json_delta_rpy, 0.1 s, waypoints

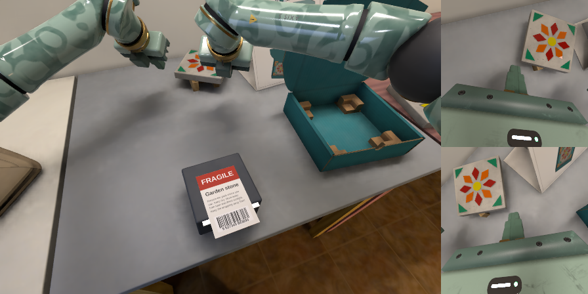R 703 -18 103, 57 -8 -82, -17 -98 -3, 0. L 747 171 101, 56 -13 -81, -21 -98 2, 0. Base. Head 0 52. Camera 215 1 408, 61 0 -79, 0 -100 0

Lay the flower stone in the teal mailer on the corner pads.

{"right": {"position": {"x": -0.5, "y": -0.5, "z": 0.4}, "rotation": {"roll": -0.1, "pitch": 0.0, "yaw": 0.3}}, "left": {"position": {"x": -0.4, "y": -0.6, "z": 0.5}, "rotation": {"roll": 0.1, "pitch": -0.5, "yaw": -0.1}}, "base": {"forward": 29.7, "left": 13.3, "turn_left": -1.5}, "head": {"pan": -0.2, "tilt": -0.1}}
